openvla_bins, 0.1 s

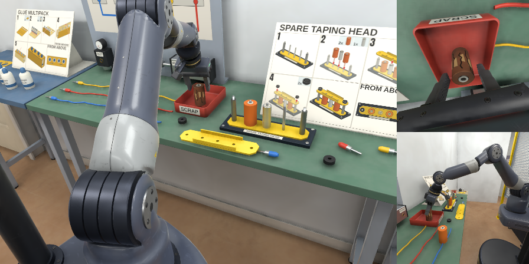R 1 -160 1122, 19 57 80, -95 -9 29, 56. Camera 565, -9 -83 -56

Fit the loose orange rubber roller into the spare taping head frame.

120 121 120 128 125 126 140
